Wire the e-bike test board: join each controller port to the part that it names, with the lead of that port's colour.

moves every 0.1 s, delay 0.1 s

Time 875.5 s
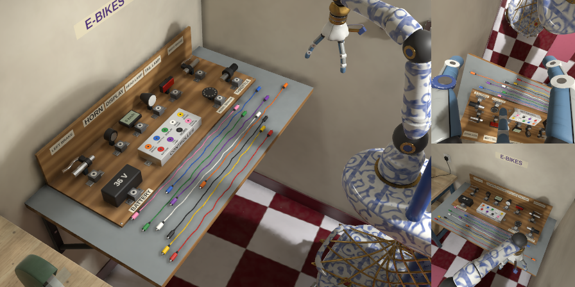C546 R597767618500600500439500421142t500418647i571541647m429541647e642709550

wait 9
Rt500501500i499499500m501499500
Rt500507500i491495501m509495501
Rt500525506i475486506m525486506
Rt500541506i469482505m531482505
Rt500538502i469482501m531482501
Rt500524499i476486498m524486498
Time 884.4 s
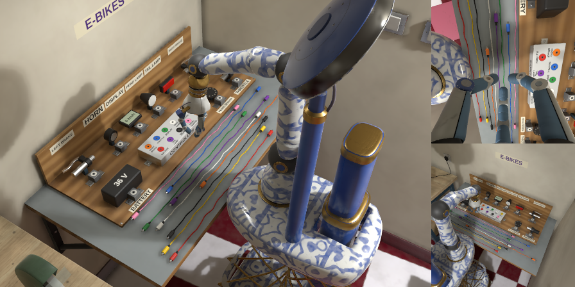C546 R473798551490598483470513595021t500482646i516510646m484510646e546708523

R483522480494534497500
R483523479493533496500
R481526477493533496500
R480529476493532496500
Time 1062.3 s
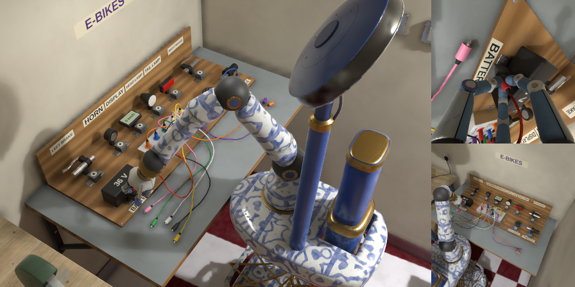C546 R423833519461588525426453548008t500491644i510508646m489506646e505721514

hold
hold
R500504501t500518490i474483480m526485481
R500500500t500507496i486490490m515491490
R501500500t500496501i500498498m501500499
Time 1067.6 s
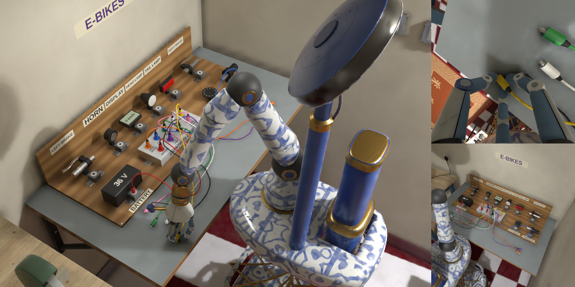C546 R462842477489596475543527586017t500480647i512507647m487507647e514716513

Rt500511495i489494493m511494493
Rt500512495i488493493m512493493
R500499501t500509496
Rm508494496
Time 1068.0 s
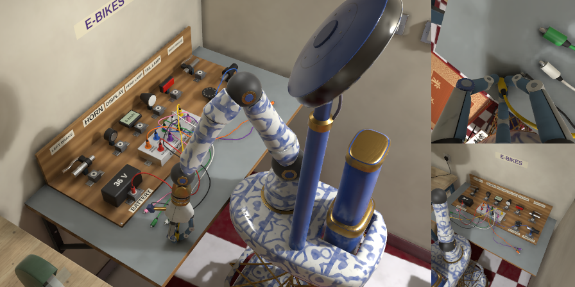C546 R462842477489596475543527586009t500483646i509505645m491506645e514716513

R500499500i492495496
hold
R500499500
R500498500
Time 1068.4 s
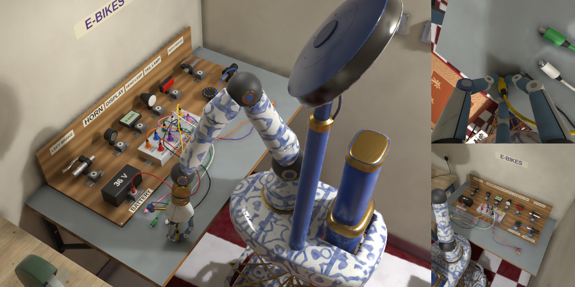C546 R462842477489596475543527586009t500483646i509505645m491506645e514716513

R500496500
R501495500
R501495500
R500496500
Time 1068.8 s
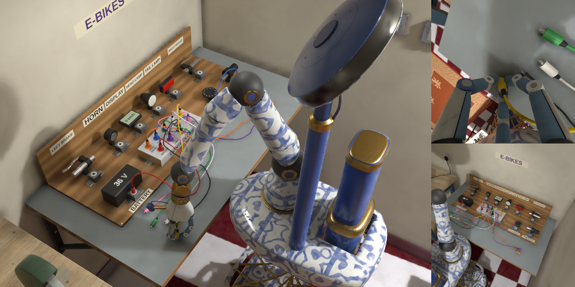C546 R462840477489596475543527586009t500483646i509505645m491506645e516715513

Ri493494495m507493495
hold
hold
hold
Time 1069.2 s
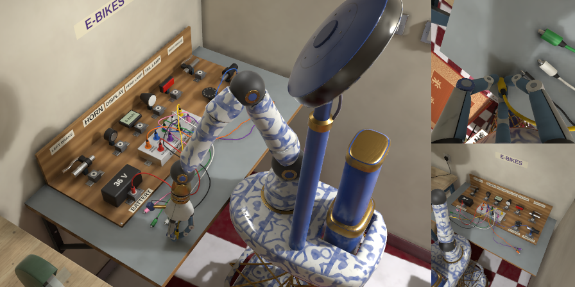C546 R462839477489596475543527586009t500483646i509505645m491505645e516715513

R500486503t500511495i491493494m510493494
R499471507t500515492i485490489m515489489
R495460512t500516492m516489489
R489456517500499500500
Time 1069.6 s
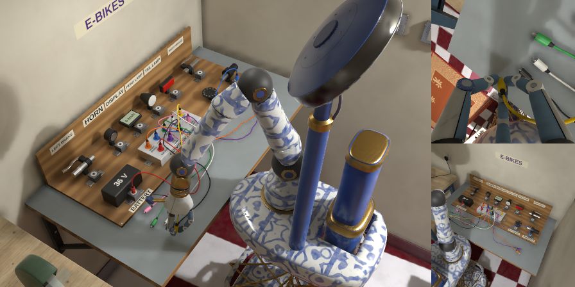C546 R461829480488596475542527586008t500483646i508505644m491505645e524712513

R483456523502494501500m515489489
R478459527505488503500
R471465530507483504500
R467471532508480505500
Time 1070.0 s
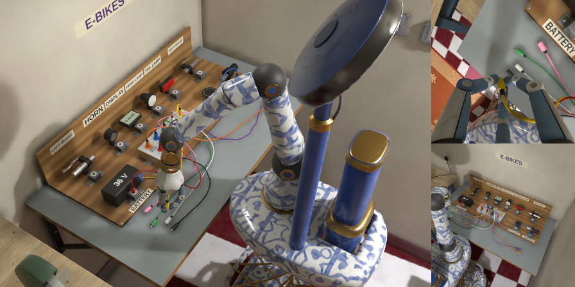C546 R451811491488597479527523593008t500483646i508505644m491505645e529710514

R464477532509478505500
R461481532510476505500
R459486531511475505500
R458491531511474505500i486489490e470514514
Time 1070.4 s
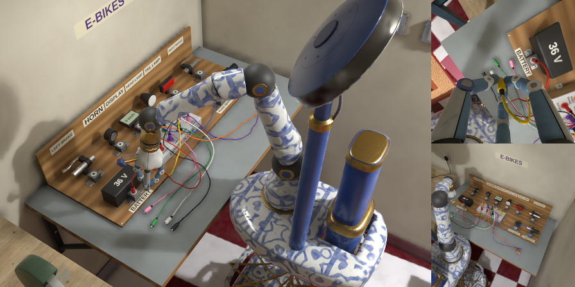C546 R435803505487598488491510599008t500483646i508505644m491505645e520714518

R457495529511474504500
R456498530511474503500
R456502529511474503500
R456506529511474503500i483491489m517490489
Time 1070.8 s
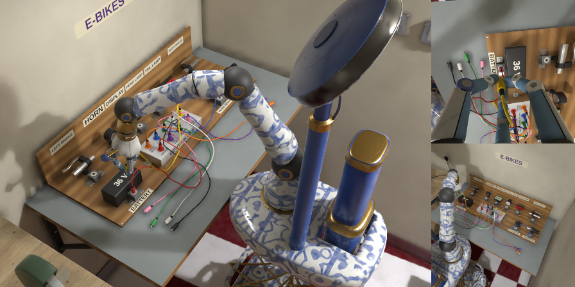C546 R416802519485599498453495588008t500483646i508504644m491505644e505722524

R456510528511476502500
R456515527510477501500
R458521527509479500500
R461526526509481500500
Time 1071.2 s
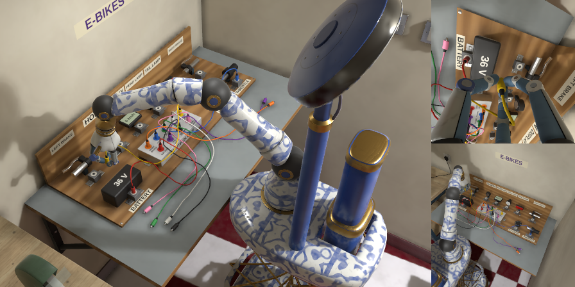C546 R398808532484599507426484565008t500484646i508505644m491505645e489737528

R464533522507486501500
R469538518504492501500
R479535512502496501500
R488528505
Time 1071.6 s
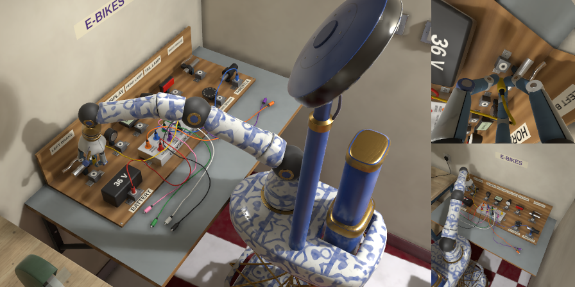C546 R385823540484598511417480553008t500484646i508505644m491505645e477755529

R495515501
hold
hold
hold
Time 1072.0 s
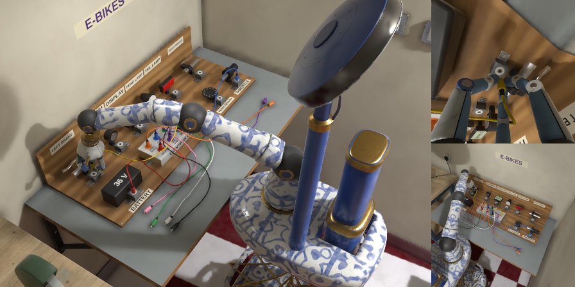C546 R384826541483598511417479553008t500484646i508505644m491505645e476758529

hold
R500504499
R499509499500500499500
R499511500501501498500
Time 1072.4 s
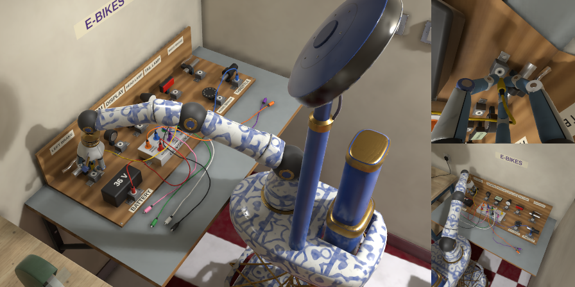C546 R384828540483598511417480553008t500484646i508505644m491505645e475759529

R499511500
R500508500500500499500
R500506500
R500505500
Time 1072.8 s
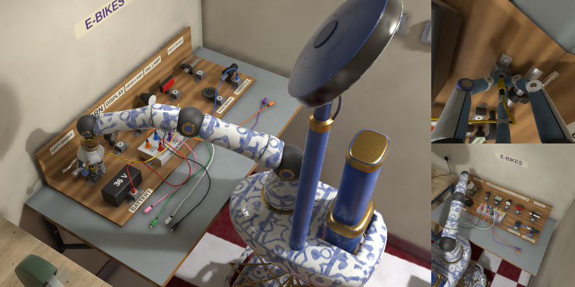C546 R383832540485598512417481553007t500484646i507505644m492505645e474762528

R501506500
hold
hold
R500506500
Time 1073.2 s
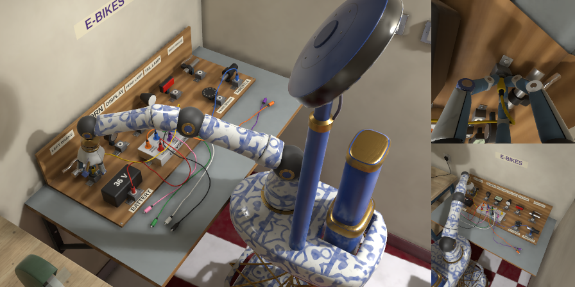C546 R384833540485598512417481553007t500484646i507505644m492505645e474762529

R500509500
R500509500
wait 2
R500504500t500513494i486490491m515490490
R500500500t500507497i494495496m507495495
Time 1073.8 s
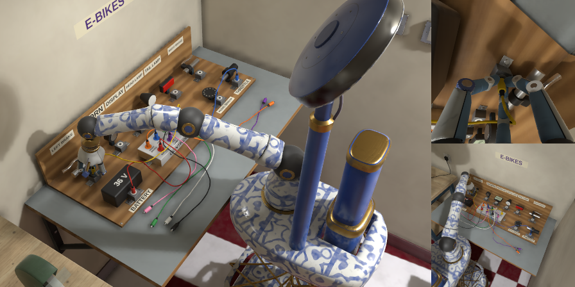C546 R384833540484598512417481553007t500485645i507506644m492506645e474762529

R501500500t500500501i504501501m497501500
Rt500498501i508503502m493503502
Ri508503502m493503502
Rt500497501i506502502m494502502
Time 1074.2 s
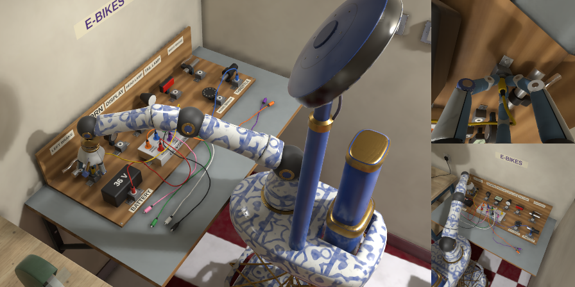C546 R384833540485598512417481553014t500485646i513508646m487508646e474762529

Ri502501501m498501501
Rt500496502
Rm501499500
hold
R500500500t500496502
R500499500502500503500t500495502
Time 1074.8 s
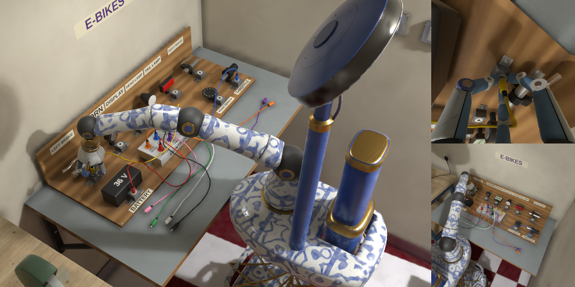C546 R384833540485598512417481553019t500484646i516509647m484509647e474762529

R501498500503500506500
R502497500504500508500
R502497500504500509500
R502496499504499508500
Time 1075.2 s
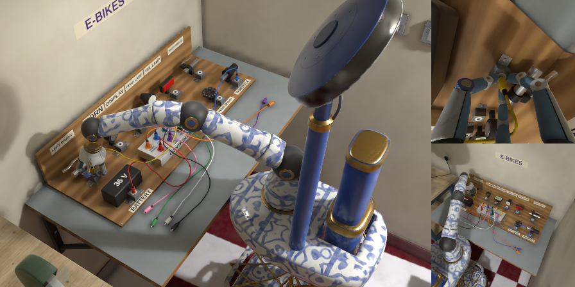C546 R384832540476596516420471552021t500480648i516509647m485509647e479751528

R501496499503499506500t500501500
Rt500502499
R501499500t500503499
hold
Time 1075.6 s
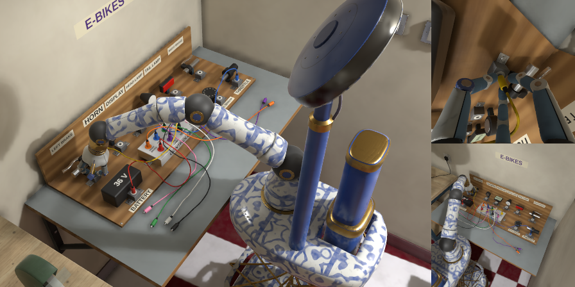C546 R384831540469593519421464550021t500481647i516509647m485509647e481747527

hold
Rt500504500i497498500m503498500
Rt500506500i495497500m505497500
R500500500t500506500i495497500m505497500
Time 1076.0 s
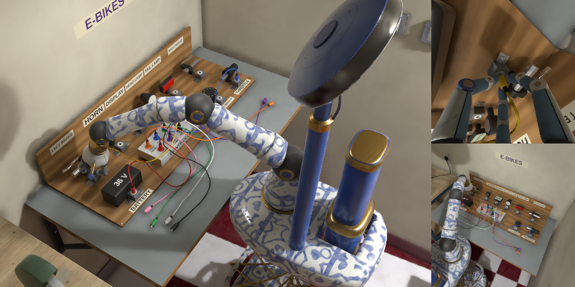C546 R384831540469593519421464550015t500485647i514508647m487507647e481747527

Rt500502499i498499499m502499499
Rt500507496i491495494m509495494
Rt500513492i484490489m517490488
Rt500517490i479488486m521488485
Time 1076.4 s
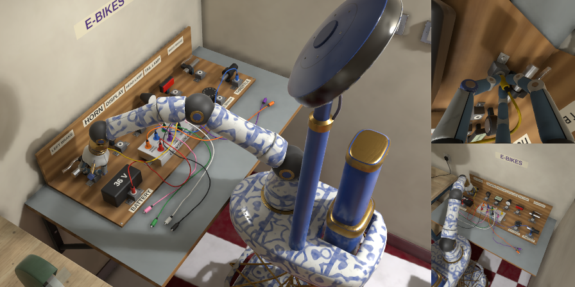C546 R384831540470593519421464550010t500487646i512506646m489506646e481747527

Rm520489487
hold
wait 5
R500501500t500522487i473486480m526485480
R501504500t500523486i472485478m528484478
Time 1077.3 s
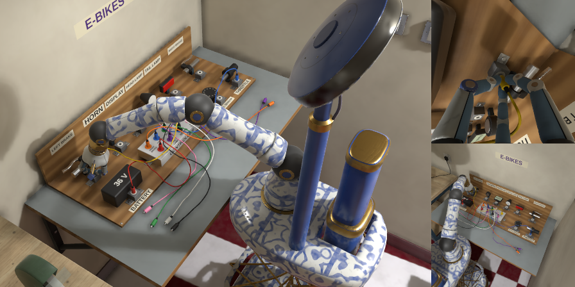C546 R384831540469593519421464550009t500488646i511506646m489506646e481747527

R501507500
R500509501t500522486i472484478
R499512501
R499514501
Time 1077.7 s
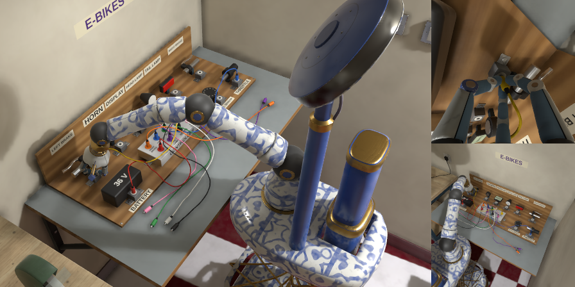C546 R384832540469593519422463550008t500489645i510507645m489506646e481748527

Rm529483477
R500509501
hold
hold
R500504501t500511494i485491490m516491490
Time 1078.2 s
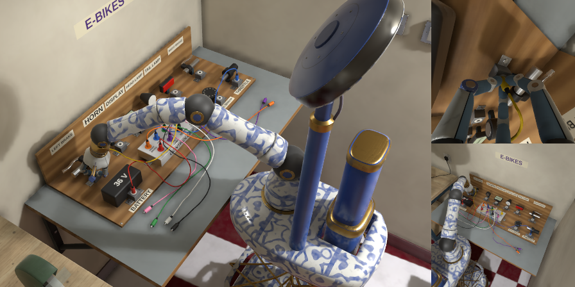C546 R384833540469593520422463550008t500490645i511507645m489507645e481748527

R500501500t500500501i499500500m501500500
R500500500t500499500i500501500m499500500
R501498499t500499499i500501500m499501500
R505486497t500499499i501501499m499501499e507490502
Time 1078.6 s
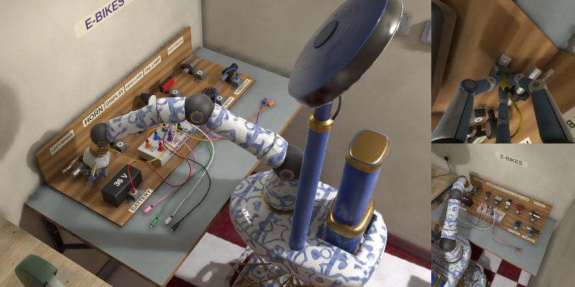C546 R385833540469593519421464550013t500487645i513508646m487508646e481747527

R510471494500501501500t500498499e513480501
R519457490497505501500m500500499
R526451485493511501500t500498501i501500501m498501501
R535455479489518500500t500497502i502500501
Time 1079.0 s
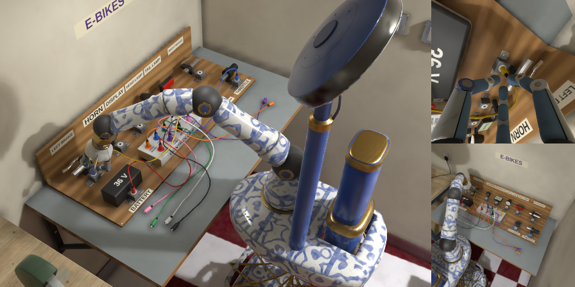C546 R392816536469593518426465558015t500485645i513509646m486508646e490735526

R542463475485524500500i502500501
R546475474483528500500t500498501
R547484473482530499500m499500500
R547492473482530498500t500499500
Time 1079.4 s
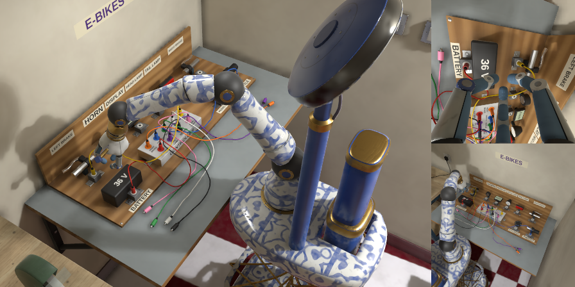C546 R410804524473596507456481588019t500483647i515509646m485509646e506721522

R546497473482531497500
R546501474482531496500
R545505474483531494500
R546510473483531493500
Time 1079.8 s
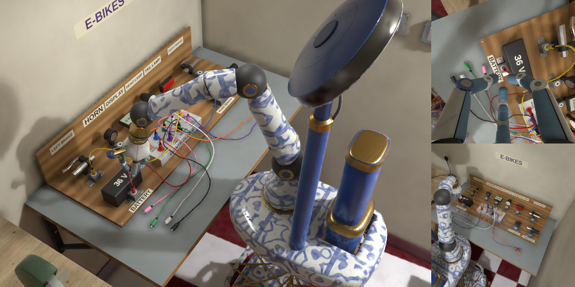C546 R430804512477597495499505600020t500482646i515509646m484509646e521713518

R547514472484531493500
R548519472485530492500
R548525472486528491500
R544534474489522492500
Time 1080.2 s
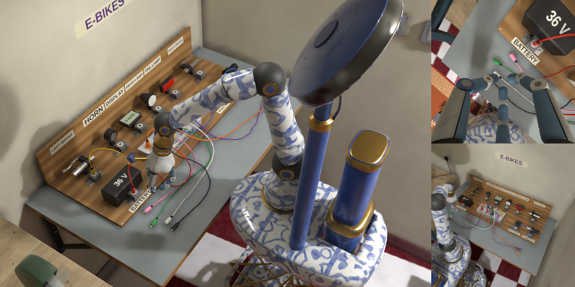C546 R450812500482597482543524587020t500482646i515509646m484509646e532710515

R538540477492516494500
R525538484495508496500
R513530492
R504517497
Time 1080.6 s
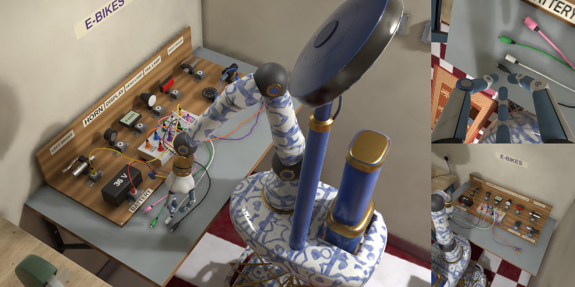C546 R462827492485596477557527578020t500482646i515509646m484509646e530710515

R501505499500500500500
R500500500
hold
R500501500
